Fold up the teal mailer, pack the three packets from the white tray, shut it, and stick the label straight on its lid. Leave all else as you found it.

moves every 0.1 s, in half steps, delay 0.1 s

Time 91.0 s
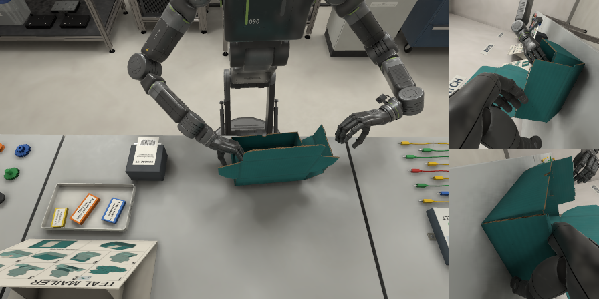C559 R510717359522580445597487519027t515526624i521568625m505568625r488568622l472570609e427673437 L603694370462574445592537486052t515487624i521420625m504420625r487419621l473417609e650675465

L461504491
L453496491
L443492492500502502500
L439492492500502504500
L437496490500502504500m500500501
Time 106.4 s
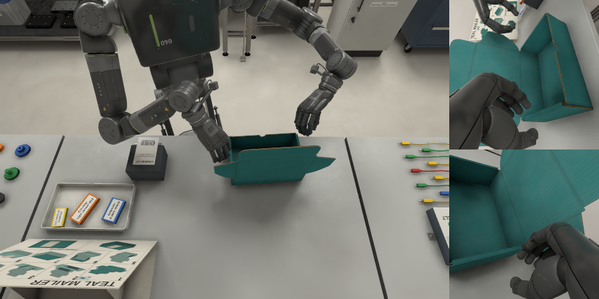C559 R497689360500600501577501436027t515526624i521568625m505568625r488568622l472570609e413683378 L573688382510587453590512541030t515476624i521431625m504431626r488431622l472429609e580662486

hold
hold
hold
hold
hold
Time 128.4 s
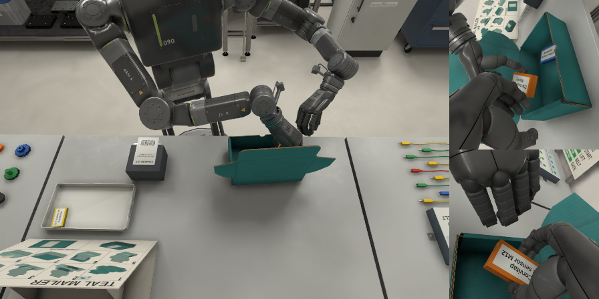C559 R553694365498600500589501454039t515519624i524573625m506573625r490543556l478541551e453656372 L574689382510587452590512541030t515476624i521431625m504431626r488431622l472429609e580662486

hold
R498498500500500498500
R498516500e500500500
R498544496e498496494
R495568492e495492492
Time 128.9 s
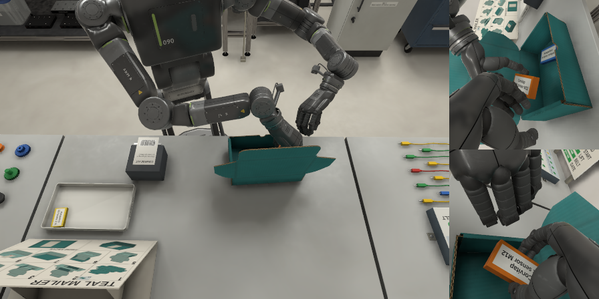C559 R553698365499600500589500454039t515519624i524573625m506573625r490543556l478541551e452656371 L574689382510587452590512541030t515476624i521431625m504431626r488431622l472429609e580662486

R495576492e500492494
R496574496e504498502
R496572498e505512512
R498558500
R498542502
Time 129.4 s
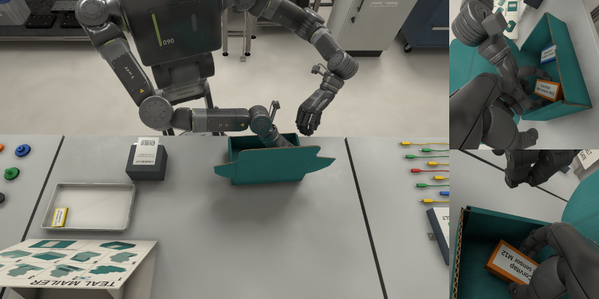C559 R553716364499600500589501454039t515519624i524573625m506573625r490543556l478541551e452657372 L574689382510587452590512541030t515476624i521431625m504431626r488431622l472429609e580661486

R498524502
hold
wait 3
Rt501510498i499495499m500495499
R496502500t500501500i500500501m500499500
Rt500499500i500501500m500501500
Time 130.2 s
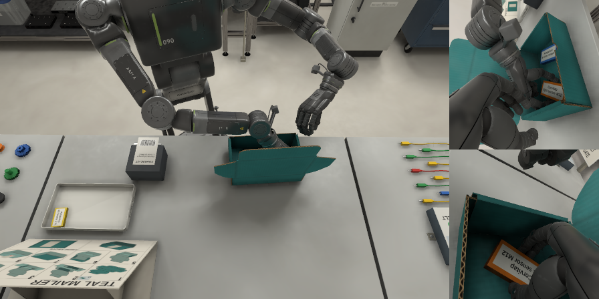C559 R553719364500600500589500454042t515517624i523574626m506574625r490543556l478541551e452658373 L573689382510587452590512541030t515476624i521431625m504431626r488431622l472429609e580661486

Rt500499500i500502500m500502500
Rt500499500i500503500m500502500
Rt500498500i500503500m500503500
Rt500495500i500507500m500507500r500498504l500500502
Rt500495500i500508500m500508500r500499503l500499503
Rt501495500i501508500m500507500r500498507l501498506
Rr500500504l501499503
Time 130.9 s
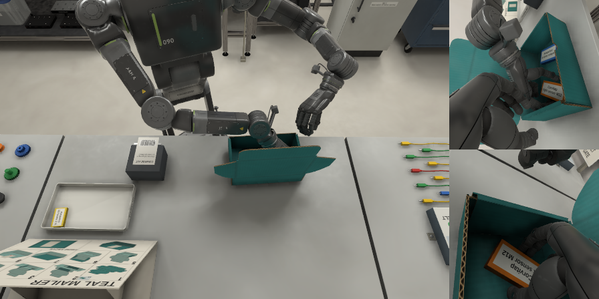C559 R553719364500600500589500454055t515512624i523581625m506582625r490542560l478540554e452659373 L573689382510587452590512541030t515476624i521431625m504431626r488431622l472429609e580661486

R498482500r500500504
R498446500m501502500r500500502l500500502
R498406502t500503500i500499500m501500500r500499503l501499504e500450468
R496384504t500511500i499494500m500495500r500499501l501500502e501430460
R490388507t500502500i499499500m500499500r500499502l500500502e498434464
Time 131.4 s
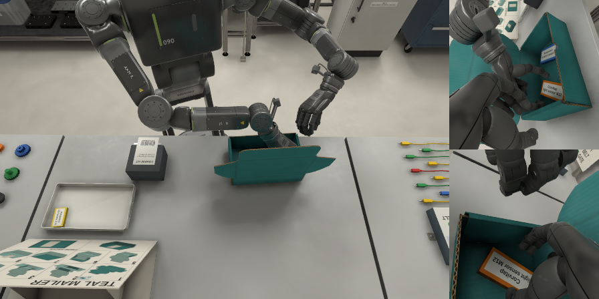C559 R553704364500600499589500454053t515514624i524582625m507583625r490541565l479539559e452651368 L574689382510587452590512541030t515476624i521431625m504431626r488431622l472429609e580662486

R483404509500498500500t500508500i499495500m499495500r500499500l500500499e490460475
R456432505500492500500t500496500i500501500m500499500r500500501l500500501e466486472
R424462501500486500500e433500462
R389484496502480502500m500501500e399506453
R365496493502476502500e375510454
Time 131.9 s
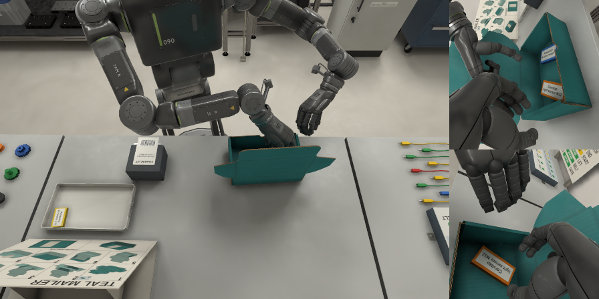C559 R540689365500600499592500461052t515514624i523581625m506580625r490540566l478539560e439646359 L574689382510587452590512541030t515476624i521431625m504431626r488431622l472429609e580662486

R351498492502476502500e357506460
R347498490500476500500e350496470
R349498488500476500500
R348500482502476502500
R350502478502480502500
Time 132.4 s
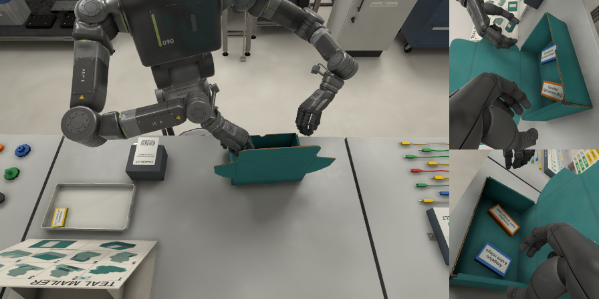C559 R503689361500600499598500481053t515513624i523581625m506581625r490540566l478539560e401645352 L573689382510587452590512541030t515476624i521431625m504431626r488431622l472429609e580662486

R352502474502482502500
R354502470502484502500
R351502462502484500500
R355502458500486500500
R355504456500490500500e380458566
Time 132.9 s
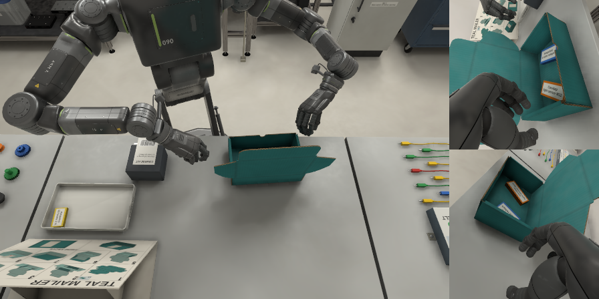C559 R467690353500600499600500494053t515513624i523581625m506581625r490540566l478539560e366639362 L573689382510587452590512541030t515476624i521431625m504431626r488431622l472429609e580662486

R357504454502492502500
R358504448502492502500
R360506447500492500500
R360508445500492500500
R360510445
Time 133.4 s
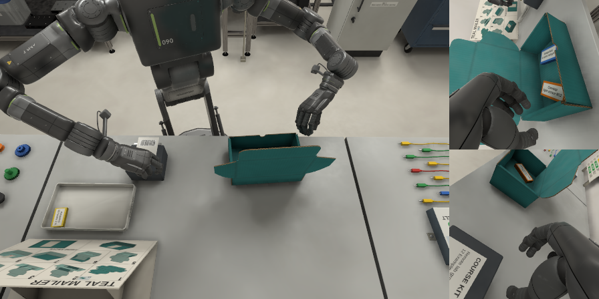C559 R432691340500600500600500501053t515513624i523581625m506581625r490540566l478539560e344630379 L573689382510587452590512541030t515476624i521431625m504431626r488431622l472429609e580662486

R362512443500494502500
R364516443500494500500
R366520443500494500500
R366524443500494502500
R368530445500494502500
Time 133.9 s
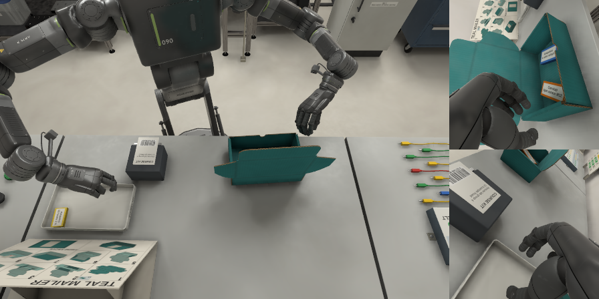C559 R398695326500600500600500505053t515513624i523581625m506581625r490540566l478539560e339628386 L573688382510587452590512541030t515476624i521431625m504431626r488431622l472429609e580662486

R368536447500494502500e511510485
R372544449e520516473
R384546452498496502500
R405544458498496502500
R436532472
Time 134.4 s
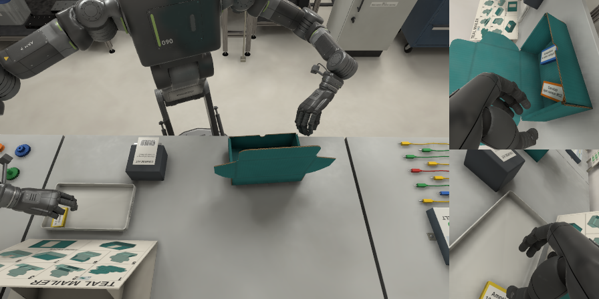C559 R368706314500600500600500509053t515513624i523581625m506581625r490540566l478539560e344633380 L573688382510587452590512541030t515476624i521431625m504431626r488431622l472429609e580662486

R471516488500498502500
R494502498
hold
hold
R500498500
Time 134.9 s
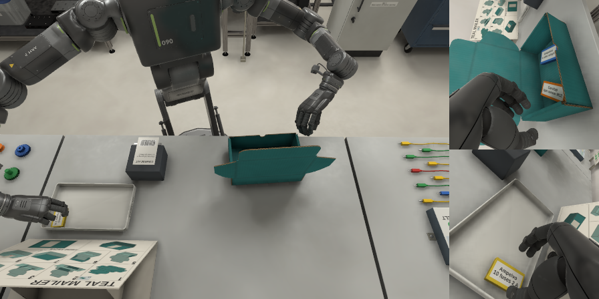C559 R364708312500600500600500510053t515513624i523581625m506581625r490540566l478539560e346635378 L573688382510587452590512541030t515476624i521431625m504431626r488431622l472429609e580662486

hold
R500510498
R502526496500502500500
R502540496
R502540496
R502534498
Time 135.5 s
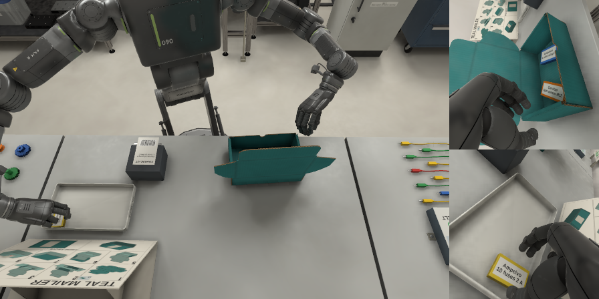C559 R364715311500600500600500509053t515513624i523581625m506581625r490540566l478539560e350639375 L573688382510587452590512541030t515476624i521431625m504431626r488431622l472429609e580662486

R502524498
R502516500
hold
hold
R500498502500502500500
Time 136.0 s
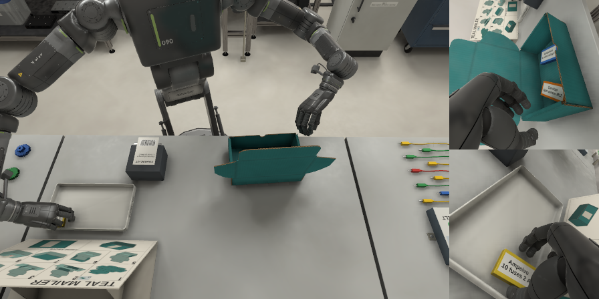C559 R365719311500600500600500509053t515513624i523581625m506581625r490540566l478539560e352641374 L573688382510587452590512541030t515476624i521431625m504431626r488431622l472429609e580662486

hold
hold
hold
Rt500503500i500497500m500497500
Rt500506500i500495500m500495500
Ri500495500
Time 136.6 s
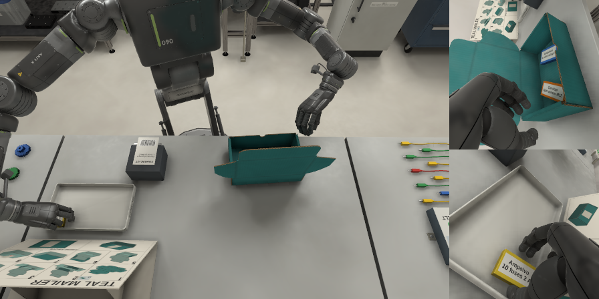C559 R364719311500600500600500508048t515515624i523579625m506578625r490540566l478539560e351641374 L573688382510587452590512541030t515476624i521431625m504431626r488431622l472429609e580662486

Rt500504500i500495500m500495500
Rt500504500i500495500m500495500
Ri500495500m500495500
Rt499504500i500495500m500495500
Rt499500500i501500500m501500500
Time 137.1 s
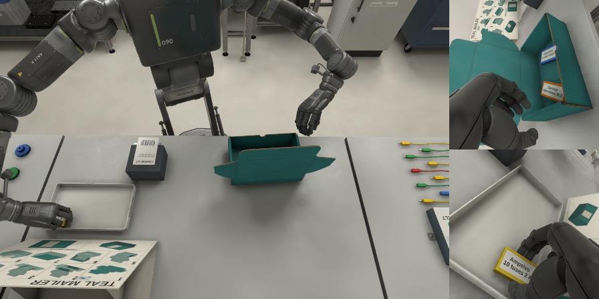C559 R364719311500600500600500508037t515519625i523572625m506572625r490540566l478539560e351641374 L573688382510587452590512541030t515476624i521431625m504431626r488431622l472429609e580662486

Rt500508499i500498500m500497499r500500499l500500499
Rt501516497i499494499m500494498r500500497l501500497
Rt502521495i499491498m499490497
Rr500500497l501501497
Rt502520495i499489497m499488496r500500497
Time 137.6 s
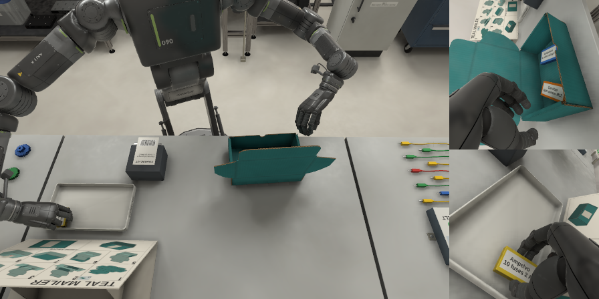C559 R364719311500600500600500508035t515522624i524572625m506572625r490540563l479540556e351641374 L573688382510587452590512541030t515476624i521431625m504431626r488431622l472429609e580662486

Rl500500498
Ri499489498r500500497l500500498
hold
R502478500m500490497r500501497l500501498
R502442500
R506410504
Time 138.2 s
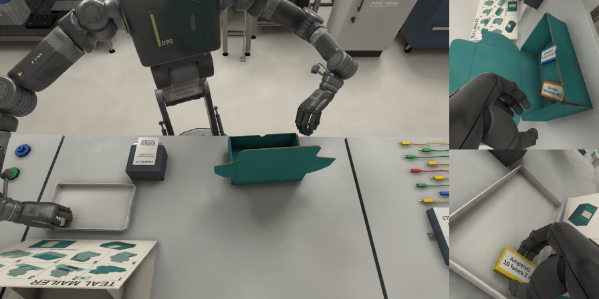C559 R365716311500600500600500508035t516521624i524571625m506571625r490541558l478541553e349639376 L573689382510587453590512541030t515476624i521431625m504431626r488431622l472429609e580662486

R515400509r500501498l500501498
R537412518
R568436529500502500500e466456534
R599462543500504500500r500501499
R624478554500506498500
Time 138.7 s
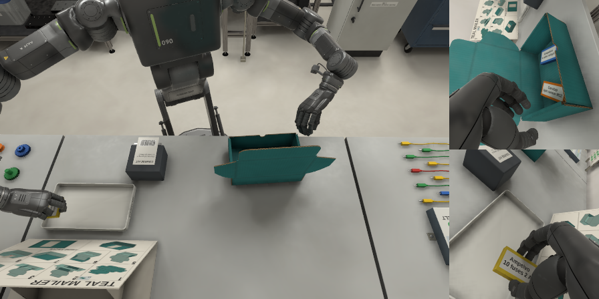C559 R374697315499600500600501507035t516521624i524571625m506571625r490542556l478542551e340628384 L573688382510587452590512541030t515476624i521431625m504431626r488431622l472429609e580662486

R636488559500506498500
R640490561500506498500
R638492561500506498500
R640492561500506498500
R638492561502506498500
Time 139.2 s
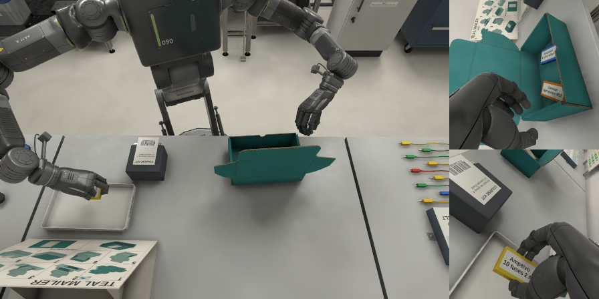C559 R407694330499600499600501502035t516521624i524571625m506571625r490543556l478542551e339627385 L573688382510587452590512541030t515476624i521431625m504431626r488431622l472429609e580662486

R640490561502506498500
R638490559500506500500e539518451
R638490559500506500500e550520442
R636490559500506498500e562524438
R638492561500508498500e576530433
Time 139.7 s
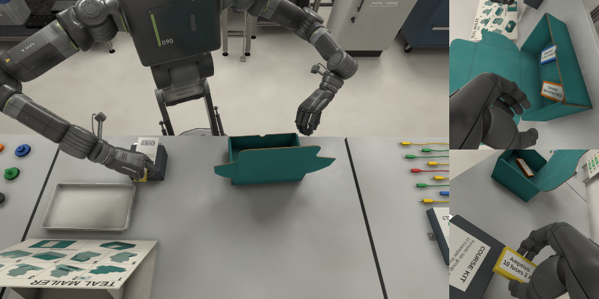C559 R442692345499600500600501498035t516521624i524571625m506571625r490543556l478542551e350633373 L573688382510587452590512541030t515476624i521431625m504431626r488431622l472429609e580662486

R636492559500508498500
R636490559500508500500
R636492555500508500500
R638494551500508498500
R635498543500510498500
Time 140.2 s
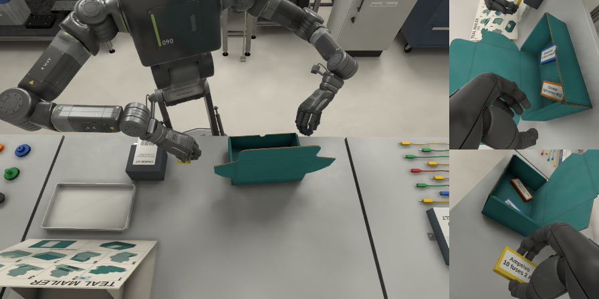C559 R476691359499600500600501491035t516521624i524571625m506571625r490543556l478542551e377642357 L573689382510587452590512541030t515476624i521431625m504431626r488431622l472429609e580662486

R635502539500510498500
R635504533500512500500e647524480
R634506529500512500500e646518492
R636506525500514498500e645514506
R634508523500514498500
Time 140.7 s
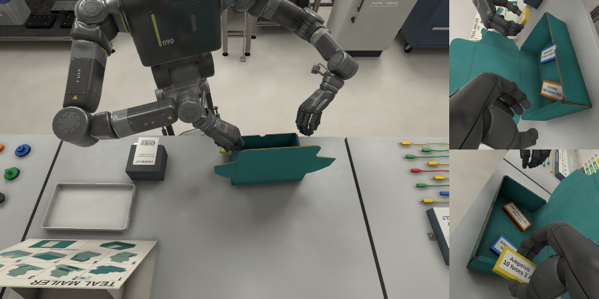C559 R511692368499600500598501482035t516521624i524571626m506571625r490543556l478542551e414648353 L574689382510587453590512541030t515476624i521431625m504431626r488431622l472429609e580662486

R622506520498514498500
R603506517498510500500
R571504513498508500500
R532502506500504498500
hold
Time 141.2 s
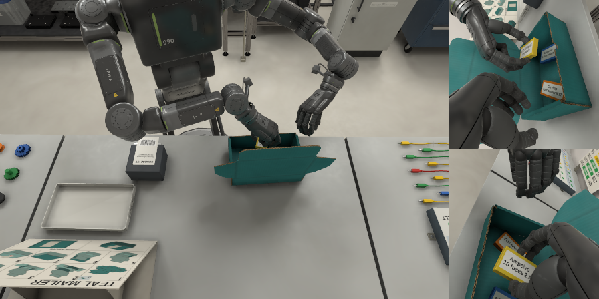C559 R537693373499600500596501473035t516521624i524571626m506571625r490543556l478542551e437650359 L574689382510587453590512541030t515476624i521431625m504431626r488431622l472429609e580661486

hold
hold
R498498500
hold
R500514498
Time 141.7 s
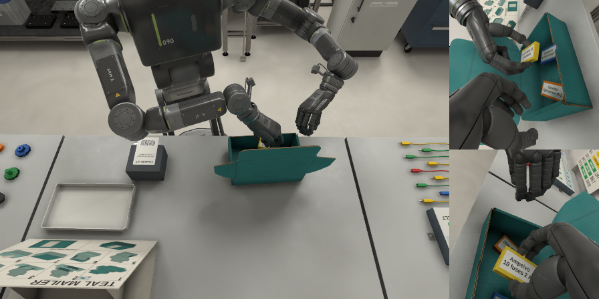C559 R537693372500600500596500473035t516521624i524571626m506571625r490543556l478542551e436650359 L573689382510587452590512541030t515476624i521431625m504431626r488431622l472429609e580662486

R498544494
R498570494
R498578494e499530514
R498576496
R498570498
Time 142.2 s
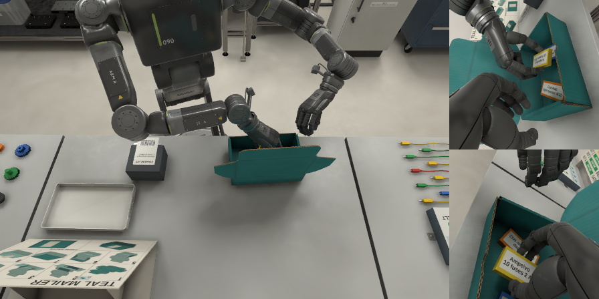C559 R537707371500600500596500473035t516521624i524571626m506571625r490543556l478542551e436656362 L573689382510587453590512541030t515476624i521431625m504431626r488431622l472429609e580662486

R498558500
R496542500
R496526500
hold
hold
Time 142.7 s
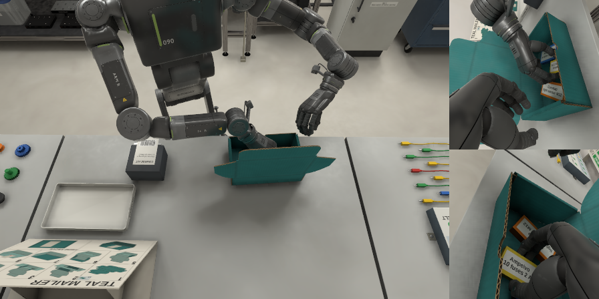C559 R537719371500600500596500473035t516521624i524571625m506571625r490543556l478542551e435661365 L573689382510587452590512541030t515476624i521431625m504431626r488431622l472429609e580662486

hold
Rt501516497i499492498m500492498
Rt500505499i500497499m500497499
Rt500499500i500501500m500501500
Rt500499500i500501500m500501500
Rt500499500i500502500m500502500
Rt500498500i500502500m500502500
Rt500495500i500506500m500506500r500499501l500499501
Rt500494500i500505500m500506500r500497503
Ri500504500r500498506l501498505
